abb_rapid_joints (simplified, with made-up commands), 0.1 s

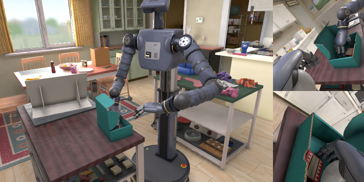R joints 15 12 -39 95 17 -59 -12, 496 -19 839, 15 -9 -99, 66 75 3, 71, tips 15 3 124, 21 89 126, 4 89 125, -13 87 122, -28 90 109. L joints 29 46 -22 81 109 -72 -73, 539 251 999, 11 -41 -91, -24 87 -42, 71, tips 15 -4 125, 21 -90 126, 4 -90 125, -12 -91 121, -27 -91 108. Torso joints 810. Base. Camera 1231 771 1468, -72 -60 -34, -63 78 -2
T_ROB_R: MoveAbsJ [14.9,12.4,-39.2,95.5,16.7,-59.4,-11.7], v10, fine, tool0;
T_ROB_R: g_MoveTo 70.7;
T_ROB_R: Set_thumb [14.9,3.4,124.5];
T_ROB_R: Set_index [20.6,89.0,125.7];
T_ROB_R: Set_middle [3.8,89.2,125.2];
T_ROB_R: Set_ring [-12.7,87.4,122.2];
T_ROB_R: Set_little [-27.6,90.3,108.7];
T_ROB_L: MoveAbsJ [28.7,45.9,-22.5,80.7,108.6,-72.4,-73.0], v10, fine, tool0;
T_ROB_L: g_MoveTo 71.0;
T_ROB_L: Set_thumb [15.1,-3.7,124.6];
T_ROB_L: Set_index [20.7,-89.5,125.6];
T_ROB_L: Set_middle [4.0,-90.0,125.4];
T_ROB_L: Set_ring [-12.3,-90.6,121.5];
T_ROB_L: Set_little [-27.5,-91.4,108.4];
Set_torso [809.8];
Set_base [0.0,0.0,0.0];

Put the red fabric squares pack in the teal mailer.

T_ROB_R: MoveAbsJ [14.9,12.4,-39.1,95.5,16.7,-59.3,-11.7], v10, fine, tool0;
T_ROB_R: g_MoveTo 73.5;
T_ROB_R: Set_thumb [14.9,2.6,124.5];
T_ROB_R: Set_index [20.6,89.5,125.6];
T_ROB_R: Set_middle [3.8,89.9,125.1];
T_ROB_R: Set_ring [-12.6,91.1,122.0];
T_ROB_R: Set_little [-27.3,92.8,108.2];
T_ROB_L: Set_thumb [15.0,-3.4,124.6];
T_ROB_L: Set_index [20.7,-89.3,125.7];
T_ROB_L: Set_middle [4.0,-89.8,125.4];
T_ROB_L: Set_ring [-12.3,-90.4,121.5];
T_ROB_L: Set_little [-27.7,-92.3,108.4];
Set_base [0.1,0.0,0.0];
